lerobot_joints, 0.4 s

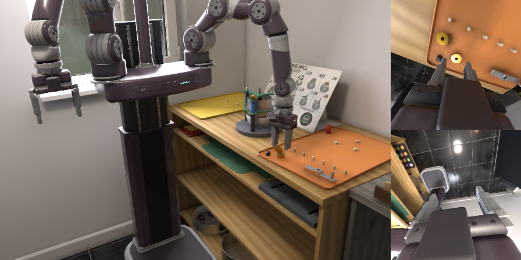R joints 43 -2 33 113 0 36 -43, 274 -390 299, 0 0 -100, 0 -100 0, 94. L joints 27 44 39 86 1 12 77, 378 352 62, -1 -1 -100, 96 26 -1, 44. Torso joints 873. Base. Camera 1229 -448 572, -83 42 -36, 47 88 -5
{"right_j1.pos": 43.4, "right_j2.pos": -1.6, "right_j3.pos": 32.8, "right_j4.pos": 113.2, "right_j5.pos": 0.0, "right_j6.pos": 35.7, "right_j7.pos": -43.4, "right_grip.pos": 100, "left_j1.pos": 27.3, "left_j2.pos": 44.3, "left_j3.pos": 39.0, "left_j4.pos": 85.6, "left_j5.pos": 0.9, "left_j6.pos": 11.6, "left_j7.pos": 77.1, "left_grip.pos": 47, "t1.pos": 873.3, "forward.pos": 0.0, "left.pos": 0.0, "turn_left.pos": 0.0}

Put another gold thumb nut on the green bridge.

{"right_j1.pos": 43.3, "right_j2.pos": -1.6, "right_j3.pos": 32.8, "right_j4.pos": 113.2, "right_j5.pos": 0.0, "right_j6.pos": 35.7, "right_j7.pos": -43.3, "right_grip.pos": 100, "left_j1.pos": 27.3, "left_j2.pos": 45.5, "left_j3.pos": 39.2, "left_j4.pos": 84.9, "left_j5.pos": 0.9, "left_j6.pos": 10.9, "left_j7.pos": 77.0, "left_grip.pos": 47, "t1.pos": 873.3, "forward.pos": 0.0, "left.pos": 0.0, "turn_left.pos": 0.0}
